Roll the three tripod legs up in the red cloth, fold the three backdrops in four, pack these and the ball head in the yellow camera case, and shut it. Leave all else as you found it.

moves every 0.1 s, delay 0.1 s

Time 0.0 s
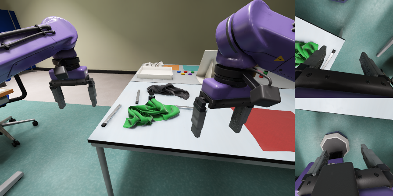C527 R546558312500600500599500514094e611537272 L444560348500600500401500485094e440526266 E492527

hold
E509501
E533503
E567505
E601508
E626510
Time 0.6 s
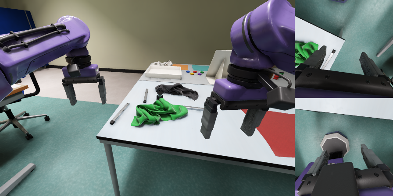C528 R554557308500600500600500504094e615537261 L457560353500600500400500495094e444525273 E497528

E637511
E631510
E610508
E576506
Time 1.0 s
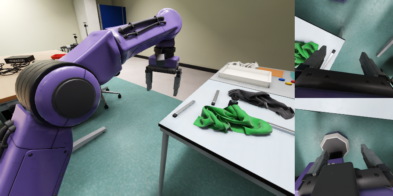C530 R588556272500600500588500453094e617536201 L527559360500600500411500547094e476524297 E528530

hold
hold
hold
hold
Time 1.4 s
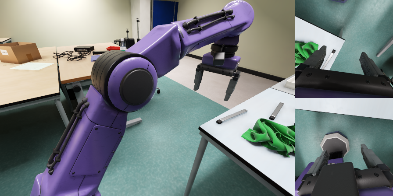C531 R597556249500600500574500432094e606536173 L560559350500600500426500568094e494524302 E543532

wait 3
R500499500 L500499500
R500495500e500495500 L500495500e500495500
R500490500e500490500 L500490500e500490500
R500483500e500483500 L500483500e500483500
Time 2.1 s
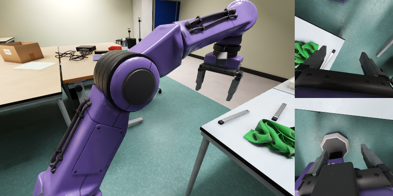C531 R597556248500600500573500432094e606536172 L561558349500600500427500568094e495524302 E543532

R499478500e500478500 L500478500e500478500
R500472500e499473500 L500472500e500475500
R500467500e497469501 L500467500e501474501
R500467500e497469500 L500467500e501473501
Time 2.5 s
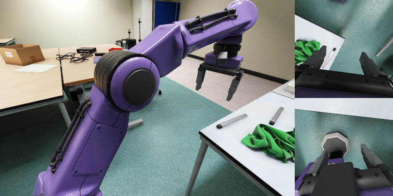C531 R597556248500600500573500432094e606536172 L561558349500600500427500568094e495524302 E543532

R499469500e499470500 L500469500e501472500
R499470500e500471500 L500470500e500472500
R500471500e500471500 L500471500e500472500
R500472500e500472500 L500472500e500472500
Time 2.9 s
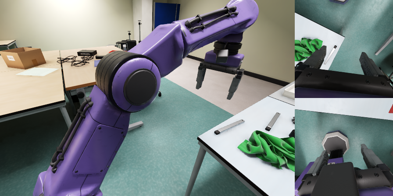C531 R597554248500600500573500432094e605535172 L561557349500600500427500568094e495524302 E543532

R500472500e500472500 L499472500e500472500
R500473500e501473500 L499473500e500472500
R500472500e500473500 L500472500e500472500
R500473500e500473500 L500473500e500472500
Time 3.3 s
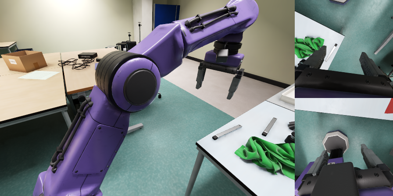C531 R597554248500600500573500432094e605536172 L561557349500600500427500568094e495525302 E543532

R500472500e500472500 L500472500e500472500
R500473500e500473500 L500473500e500472500
R500472500e500472500 L500472500e500472500
R500472500e500472500 L500472500e500472500
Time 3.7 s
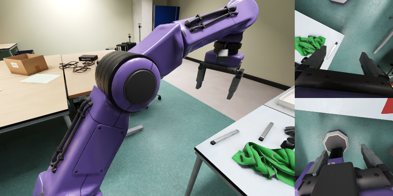C531 R597554248500600500573500432094e605536172 L561557349500600500427500568094e495525302 E543532

R500472500e500472500 L500472500e500472500
R500472500e500472500 L500472500e500472500
R500472500e500472500 L500472500e500472500
R500472500e500472500 L500472500e500472500
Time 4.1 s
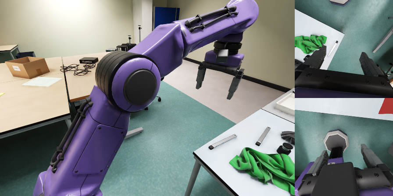C531 R597554248500600500573500432094e605536172 L561557349500600500427500568094e495525302 E543532

R500473500e500473500 L500472500e500472500
R500473500e500473500 L500473500e500472500
R499473500e500473500 L500473500e500472500
R499474500e501474499 L500474500e499471499
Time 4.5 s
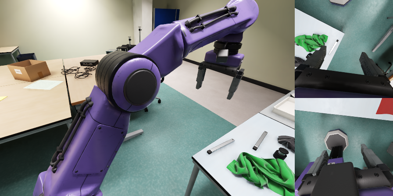C531 R597554248500600500573500432094e605536172 L561557349500600500427500568094e495525302 E543532

R499478500e503476499 L500477500e498470499
R500483499e503481499 L499483500e498475499
R500489499e502488499 L500489500e498484499
L500495500
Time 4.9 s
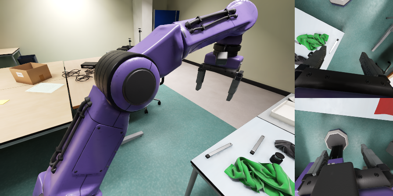C531 R597556248500600500573500432094e606536172 L561559349500600500427500568094e495525302 E543532

hold
hold
E498500
E484503
E457508
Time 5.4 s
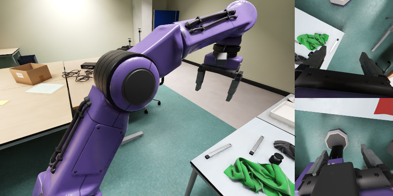C531 R597556248500600500573500432094e606536172 L561559350500600500427500568094e495524302 E543532

E422514
E388520
E363525
E351527
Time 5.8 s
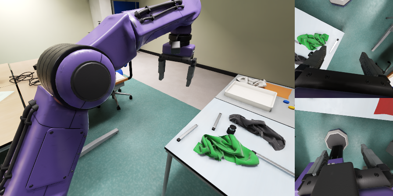C534 R586555276500600500591500458094e618535207 L520557362500600500409500542094e472523296 E525535

R500500500 E352527
E367524
E393520
E429513
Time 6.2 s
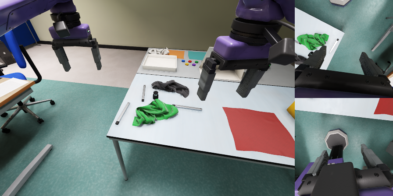C541 R544552315500600500599500516094e610532276 L442555348500600500401500483094e439520267 E490541

hold
hold
hold
hold
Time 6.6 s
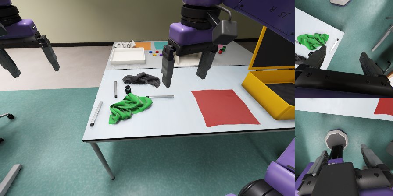C543 R528552321500600500594500534094e600532294 L421554335500600500406500466094e433520255 E480543

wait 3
B500500497
B500500490
B500500481
B500500471
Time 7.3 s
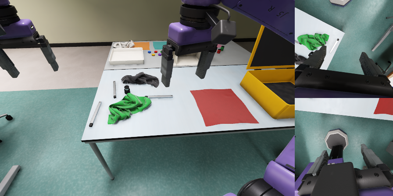C543 R528552321500600500594500534094e600531295 L421554335500600500406500465094e434520254 E480543

B500500462
L502500500 B500500453
R501500500 B500500445
B500500438
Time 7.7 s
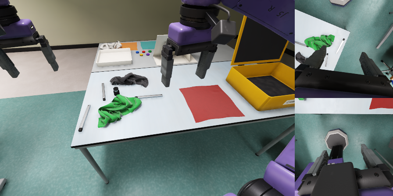C543 R528552321500600500594500534094e599531295 L421554335500600500406500465094e433520254 E480543

L501499500 B500500431
B500500426
R501499499 L501499501 B500500421
B500500418
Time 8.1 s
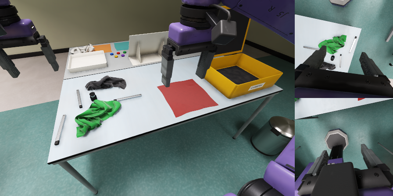C543 R528552321500600500594500534094e599532295 L421554335500600500406500465094e434520254 E480543

R501499499 L501500500 B500500415
B500500413
B500500412
B500500412
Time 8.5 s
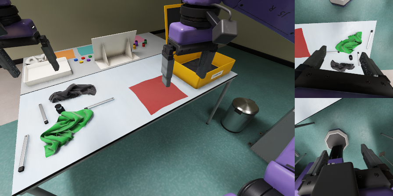C543 R528552321500600500594500534094e600532294 L421554335500600500406500465094e434520255 E480543

B500500414
B500500416
B500500420
B500500424
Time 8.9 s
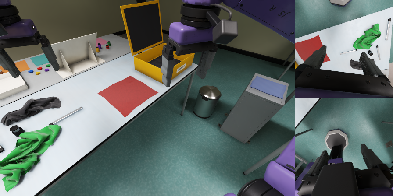C543 R528552321500600500594500534094e599532294 L421554335500600500406500465094e433520255 E480543

B500500430
B500500436
B500500444
R499500500 L499500499 B500500452
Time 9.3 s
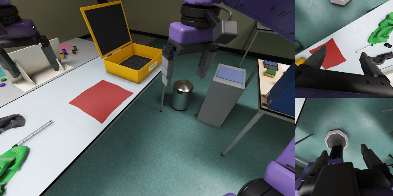C543 R528552321499600500594501534094e599532294 L421554335500600500406500465094e433520255 E480543

B500500460
L498500499 B500500469
B500500478
R499500500 B500500488
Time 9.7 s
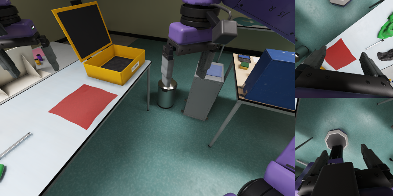C543 R528552321499600500594501534094e599532295 L421554335500600500406500466094e433520255 E480543

R498500500 L498500499 B502500495
B507500500
B516500501
B525500501
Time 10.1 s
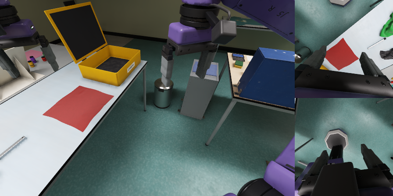C542 R527551321500600500594500534094e599532295 L421554335500600500406500465094e433520255 E480543

B535500500
B543500500
B551500500
B557500500
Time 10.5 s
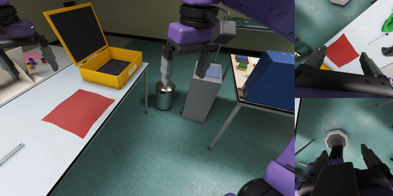C542 R527552321500600500594500534094e599532295 L421554335500600500406500465094e433519255 E480543

B563500500
B568500500
B572500500
B574500499
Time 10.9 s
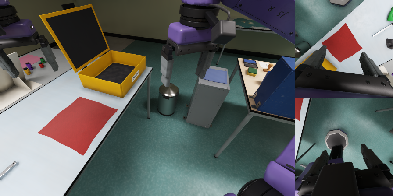C542 R527552321500600500594500534094e599531295 L421554335500600500406500465094e433519255 E480543

B575500499
B575500500
B573500500
B571500500
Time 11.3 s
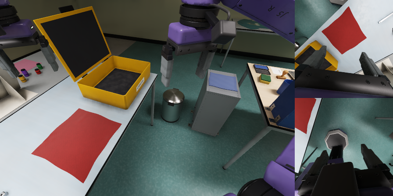C543 R528552321500600500594500534094e599531295 L421554335500600500406500465094e433519254 E480543

B567500499
B563500500
B556500500
B550500500
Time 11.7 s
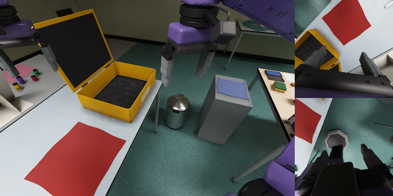C543 R528552321500600500594500534094e598531297 L421554335500600500406500465094e432519257 E480543

B542500500
B534500500
B524500500
B515500500
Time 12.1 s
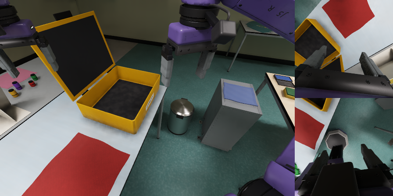C543 R528552321500600500594500534094e599531294 L421555335500600500406500465094e434519254 E480543

L501498497
B501500506
B499500516
B500500529
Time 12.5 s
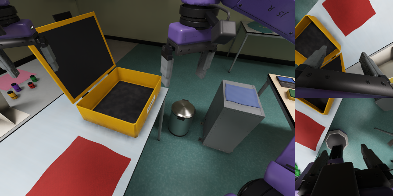C543 R528552321500600500594500534094e599531294 L421554335500600500406500465094e433519254 E480543

B500500541
R497500501 L497501500 B500500551
B500500560
B500500567
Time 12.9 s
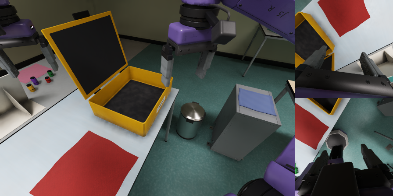C543 R527552321500600500594501534094e599531294 L421554335500600500406500465094e433519254 E480543

L499499498 B500500574
R499500500 B500500579
B500500583
B500500585
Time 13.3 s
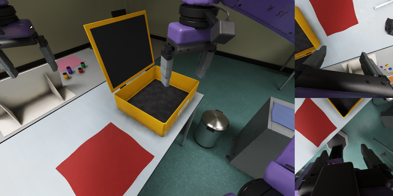C543 R527552321500600500594500534094e599531295 L420554334500600500406500465094e433519254 E480543

B500500585
B500500583
B500500580
B500500575
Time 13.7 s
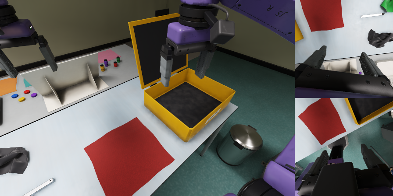C543 R527552321500600500594500534094e599531295 L420554334500600500406500465094e433519254 E480543

B500500568
B500500560
L501500500 B500500552
B500500542
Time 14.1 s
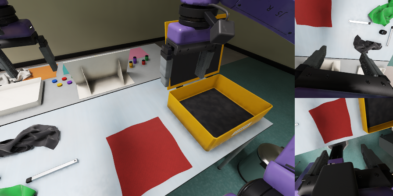C543 R527552321500600500594500534094e599531295 L420554334500600500406500465094e433519254 E480543

B500500531
R502500500 L501500501 B500500519
L502500501
hold
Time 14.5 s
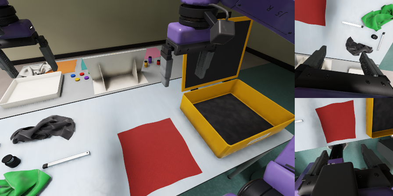C543 R527552321500600500594500534094e599531295 L420554335500600500406500465094e433519254 E480543

hold
L501499500
hold
hold
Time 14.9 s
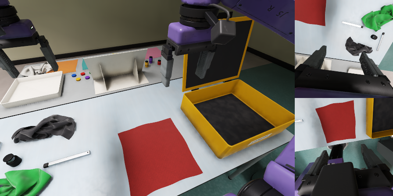C543 R527552321500600500594500534094e599531295 L421554335500600500406500465094e433519254 E480543

R500500499 L500500500
hold
hold
hold
E504502
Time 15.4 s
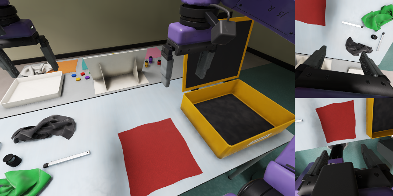C543 R527552321500600500594500534094e599531295 L421554335500600500406500465094e433519254 E480543

E522512
E551528
E580544
E593552
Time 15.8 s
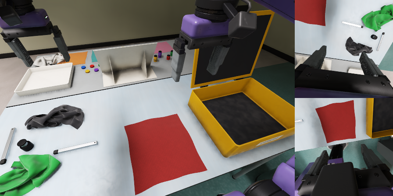C546 R537550319500600500597500524094e606530285 L433553344500600500403500476094e436518262 E486546

E584546
E555531
hold
hold
